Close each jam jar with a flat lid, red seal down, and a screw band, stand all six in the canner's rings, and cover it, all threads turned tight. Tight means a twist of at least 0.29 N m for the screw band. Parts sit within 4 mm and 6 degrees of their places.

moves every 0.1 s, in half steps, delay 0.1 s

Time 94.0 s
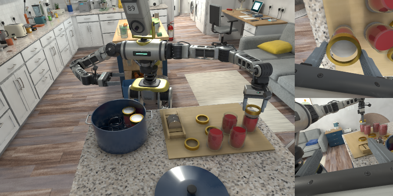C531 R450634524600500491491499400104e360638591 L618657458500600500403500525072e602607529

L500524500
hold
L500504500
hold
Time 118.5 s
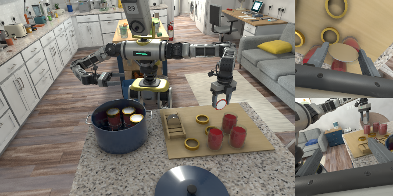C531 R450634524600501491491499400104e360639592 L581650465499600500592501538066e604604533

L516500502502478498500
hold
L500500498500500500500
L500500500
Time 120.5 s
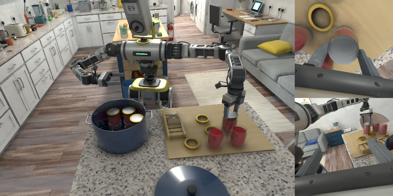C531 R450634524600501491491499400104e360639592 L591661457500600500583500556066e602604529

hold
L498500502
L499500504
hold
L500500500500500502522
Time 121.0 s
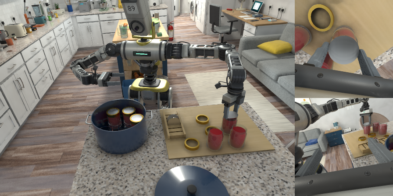C531 R450634524600501491491499400104e360639592 L591661458500600499583500556066e602604529

hold
hold
hold
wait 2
L501488506500496500500
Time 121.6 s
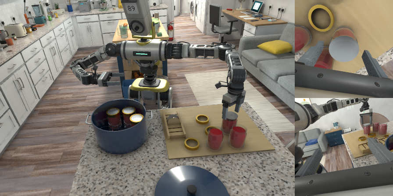C531 R450634524600501491491499400104e360639592 L591661458499600499583501556088e602604529

L502476512500490500503
L503472522500480500500
L506478533502470500500
L512480561502460500500
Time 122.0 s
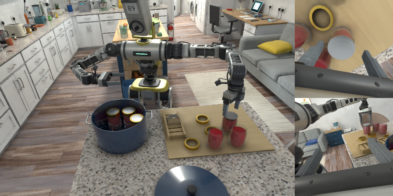C531 R450634524600501491491499400104e360639592 L592657460499600499578501563088e604605532

L515480587500452500500
L516486591500452500500
L515496583500452500500
L515502583502438500500e511552569
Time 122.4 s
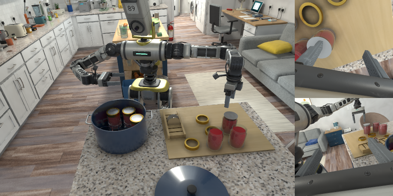C531 R450634524600501491491499400104e360639592 L595653477500600499553501585091e610612546

L516506593502420500500e508550580
L516510607500408502500e503540596
L520514620502404502500e498516621
L522512618502414502500e490492624
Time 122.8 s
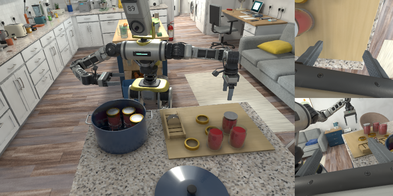C531 R450634524600501491491499400104e360639592 L598654497500600499498501600091e611622565

L520512606502428500500e481482619
L512510579502448500500e480478593
L509506553502468500500e484474561
L506504527502484500500e492484527
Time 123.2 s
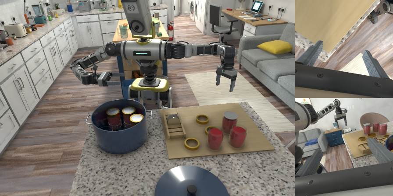C531 R450634524600501491491499400104e361639592 L602656518500600499449501586091e608619589

Le497494508
L500500500
hold
B500500499
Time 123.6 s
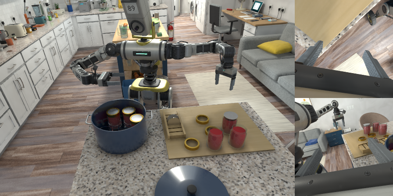C531 R450634524600501491491499400104e360639592 L602657523501600500440501580091e607617593

B500500492
B500500478
R498500500 B500500462
L498500498 B500500449
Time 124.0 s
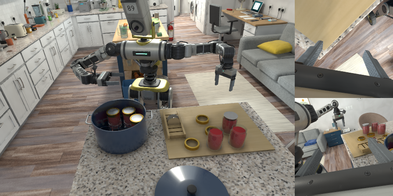C531 R449634524599501489489499401104e361639595 L601657521501600500442500581091e607617590

B500500439
B500500433
B500500432
B500500434
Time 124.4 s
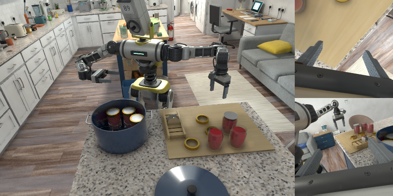C531 R437634533596501470470499404104e363639618 L585657500501600500458500591091e605617568

B500500439
B500500448
B500500461
B500500476
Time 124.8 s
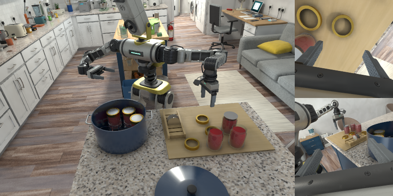C531 R427634543588501453453499412104e371639640 L567657483501600500476500597091e598617546

L502500500
L502500502
hold
hold
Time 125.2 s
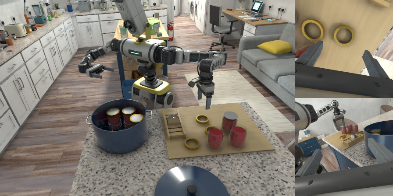C531 R425634546586501449449499414104e373639645 L562657480501600500480500598091e596617542

hold
L500524500e501488506
L500550502e502480514
L500576502
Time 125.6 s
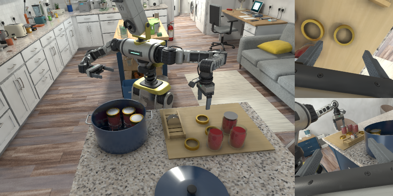C531 R425634546586501450450499414104e373639645 L562657480500600499480501598091e596616543

L500590502
L500586500500500502500
L500570500e500512498
L500550500
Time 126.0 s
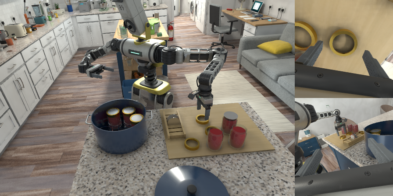C531 R425634546586501450450499414104e373639645 L562677481500600500480500598091e597615544

L500532500
L500516500
hold
hold
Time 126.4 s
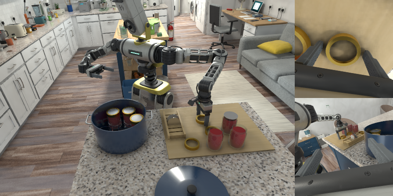C531 R425634546586501449449499414104e373639645 L563685481500600500480500598091e596616543

L500500500500500500460
L500500500500500500460
L500500500500500500460
L500500500500500500490
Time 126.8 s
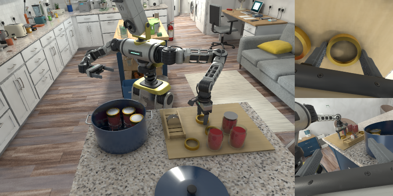C531 R425634546586501449450499414104e373639645 L563685481500600500480500598071e596616543

L500500500500500500490
L500500500500500500490
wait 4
L500476500
L500452500
L500440500500498500500
L502440500500492500500e498500502
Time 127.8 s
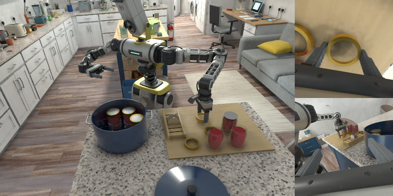C531 R425634546586501450450499414104e373639645 L563680481500600500480500598071e597615544

L509438493502480500500e499504496
L520436483500468500500
L538434469500456500500
L553434457500446500500
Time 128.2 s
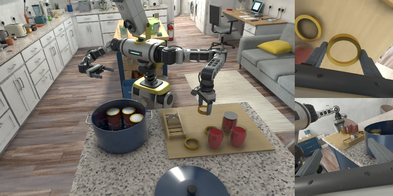C531 R425634546586501450450499414104e373639645 L565666479500600500466500594071e597615544

Re500500498 L562444449502444500500e498468468
L566456447500446498500e496456468
L569468442500448498500e493460463
L571478442500454500500e493480459
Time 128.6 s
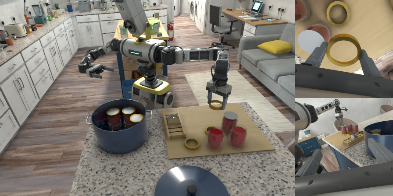C531 R425634546586501450450499414104e373639645 L578653468500600500431500572071e596608537

L560488452498466500500
L542498466498476498500
L520500483
hold
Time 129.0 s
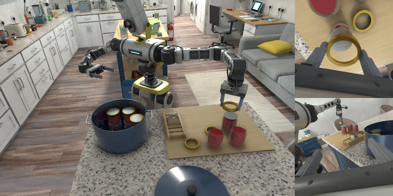C531 R425634546586501450450499414104e373638645 L590650458499600500414499550071e595605529

L502500500500500498500
hold
L500504500
L500524498
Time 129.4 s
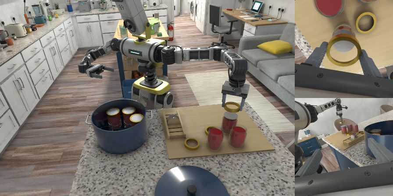C531 R425634546586501450450499414104e373638645 L591650458500600500413500549071e594605529

L499542496
L500544498
L500538498
L500530500
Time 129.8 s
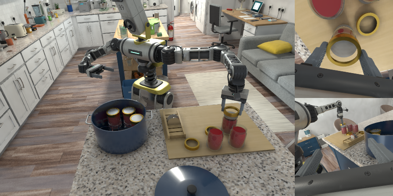C531 R425634546586501450450499414104e373638645 L591656457500600500413500549071e594606529

L500524500
L500512500
L500504500
hold
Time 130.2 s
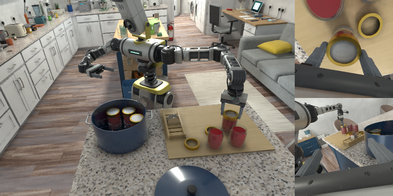C531 R425634546586501450450499414104e373638645 L591662457500600500413500549071e595606529

hold
L500506500500546500500e500508502
L500506500500592500500
L500508500500608500500e500504502
L502508500500610500500e500504502
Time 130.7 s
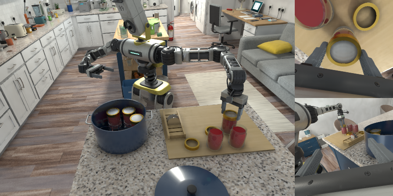C531 R425634546586501449449499414104e373639645 L591662457500600500442500582071e594607529

L502508498500612500500e500504502
L502508498500612500500e500502502
L502508498500612500500e500502502
L502508498500612500500e500504502
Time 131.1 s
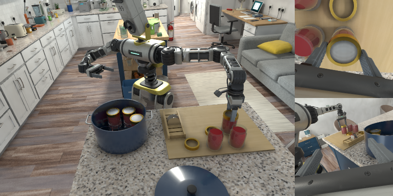C531 R425634546586501449449499414104e373639645 L591662457500600500511500599071e595607529

L501508496500610500500e500504502
L501508496500610500500e500502502
L499508496500612500500e500504500
L498508498500612500500e500502502
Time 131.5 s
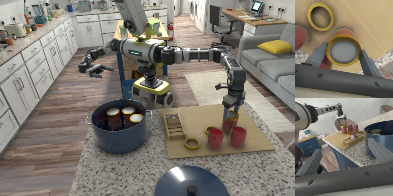C531 R425634546586501450450499414104e373639645 L592662457500600500587500550071e595608529

L498508498500612500500e500502500
L498508498500612500500e500502502
L500508500500612500500e500502502
L498508500500612500500e500502502
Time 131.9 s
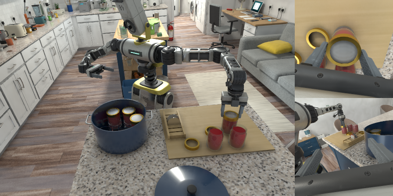C531 R425634546586501450450499414104e373639645 L591662457500600500595500469071e595608529

L498508500500610500500e500502502
L500508500502610500500e500504500
L500508502502612498500e500502502
L500508502500612500500e500500502
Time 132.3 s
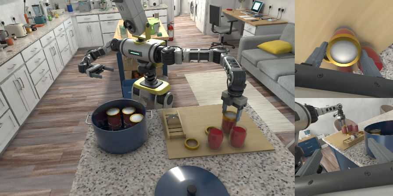C531 R425634546586501449449499414104e373639645 L591662457500600500550500414071e595609529

L500508502500612500500e500502502
L502508502502610500500e500504500
L503508504502610498500e500502502
L503508504502604498500e501500504
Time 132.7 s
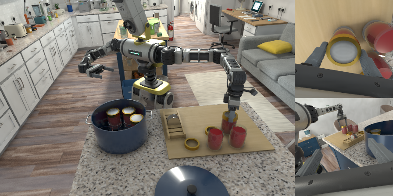C531 R425634546586501449449499414104e373639645 L591663456500600500460499408071e595609529

L503508504502566500500e501500504
Le500502500
hold
hold
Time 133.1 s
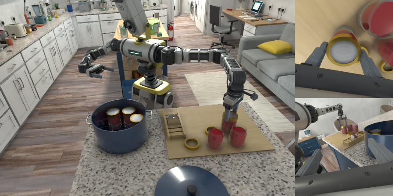C531 R425634546586501449449499414104e373639645 L591663456500600499428499431071e595609529

L503482504
L503456506
L493436505498498500500
L479438509498494500500
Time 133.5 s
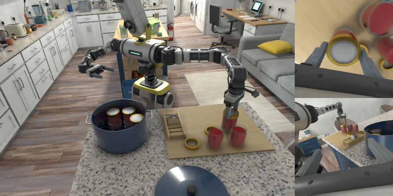C531 R425634546586501450450499414104e373639645 L591659457500600501428500431071e595608529

L458452518500486500500
L437468528500480500500
L411480542500474500500e503484520
L389488549500470500500e502486514
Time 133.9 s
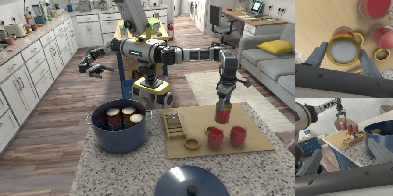C531 R425634546586501450450499414104e373639645 L580648462500600500437500422071e595606531

L382490550500470500500e500498500
R502502498 L379488548500470502500
R517502480 L377484546500468502500
R535500459 L376480543500468502500
